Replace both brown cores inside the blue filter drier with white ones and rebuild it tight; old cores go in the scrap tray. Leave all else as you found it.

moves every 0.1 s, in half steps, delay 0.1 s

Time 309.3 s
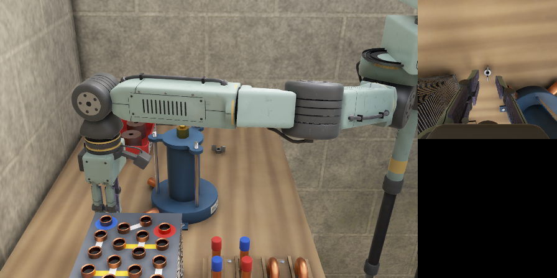C527 R452628421500600500513500599034e542568411

R499542502
R500542500
R500534500
R500526500e498508499
R500514500
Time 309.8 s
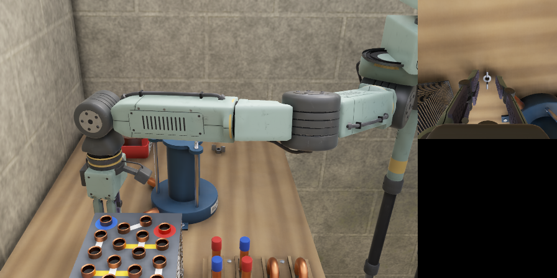C527 R452637422500600500513500599034e541572410

hold
hold
R500500500500500500466
hold
hold
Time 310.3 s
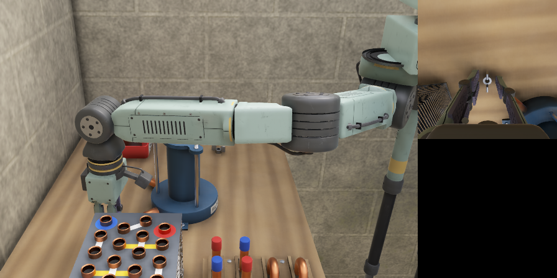C527 R452639421500600500513500599034e541573410

hold
hold
hold
hold
hold
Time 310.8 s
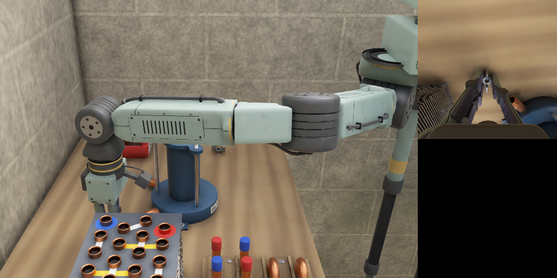C527 R452639422500600500513500599015e541573410

hold
hold
R500478500
R500454500
R503430505500492500500e504464508
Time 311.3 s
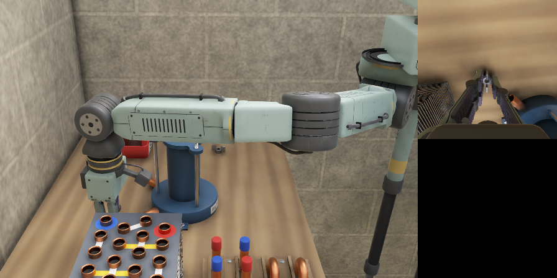C527 R452636422500600500513500599015e541572410

R507416514500480500500e507452511
R516400527500458500500e512440510
R526394538500438500500e517436511
R531392547501424498500e518448510
R533392551501418498500e517452511
